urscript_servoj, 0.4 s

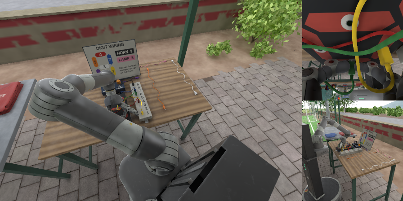R joints -39 56 -57 108 10 107 40, 425 27 849, -57 23 -79, -43 -90 6, 8, tips 0 -18 156, 30 123 158, 0 13 158, -30 126 155. Torso joints 699. Base. Head -41 53. Camera -4 109 1560, 46 -39 -80, -65 -76 0
servoj([-0.6853, 0.9694, -0.9997, 1.8769, 0.1728, 1.8719, 0.7063])
rq_move(242)
set_thumb([0.000, -0.018, 0.156])
set_index([0.030, 0.123, 0.158])
set_middle([0.000, 0.013, 0.158])
set_ring([-0.030, 0.126, 0.155])
set_torso([0.699])
set_base([0.000, 0.000, 0.0000])
set_head([-0.7069, 0.9234])

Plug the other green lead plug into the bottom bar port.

servoj([-0.6877, 0.9348, -1.0119, 1.8815, 0.1349, 1.9076, 0.6824])
rq_move(255)
set_thumb([0.000, -0.008, 0.152])
set_index([0.030, 0.130, 0.152])
set_middle([0.000, -0.004, 0.149])
set_base([0.000, 0.000, -0.0001])
